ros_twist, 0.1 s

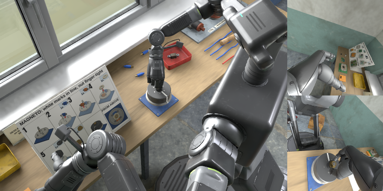R 365 -167 124, 1 0 -100, -50 86 0, 14, tips 15 26 124, 15 68 125, 7 43 73, -10 39 63, -21 39 58. L 376 479 462, 76 -1 -65, 12 -98 14, 96, tips 15 12 123, 21 -106 124, 4 -106 125, -13 -107 122, -28 -104 102. Base. Camera -7 601 1237, 30 -50 -81, -87 -49 -2

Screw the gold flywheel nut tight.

right_twist: {linear: {x: 0.000, y: 0.000, z: 0.000}, angular: {x: 0.00, y: 0.04, z: 1.99}}
right_gripper: {position: 0.014}
right_thumb: {thumb_x: 0.000, thumb_y: 0.000, thumb_z: 0.000}
right_index: {index_x: 0.000, index_y: 0.000, index_z: 0.000}
right_middle: {middle_x: 0.000, middle_y: -0.005, middle_z: 0.010}
right_ring: {ring_x: 0.000, ring_y: 0.000, ring_z: 0.000}
right_little: {little_x: 0.000, little_y: 0.000, little_z: 0.000}
left_twist: {linear: {x: 0.000, y: 0.000, z: 0.000}, angular: {x: 0.00, y: 0.00, z: 0.00}}
left_gripper: {position: 0.096}
left_thumb: {thumb_x: 0.000, thumb_y: 0.000, thumb_z: 0.000}
left_index: {index_x: 0.000, index_y: 0.000, index_z: 0.000}
left_middle: {middle_x: 0.000, middle_y: 0.000, middle_z: 0.000}
left_ring: {ring_x: 0.000, ring_y: 0.000, ring_z: 0.000}
left_little: {little_x: 0.000, little_y: 0.000, little_z: 0.000}
cmd_vel: {linear: {x: 0.000, y: 0.000}, angular: {z: 0.00}}
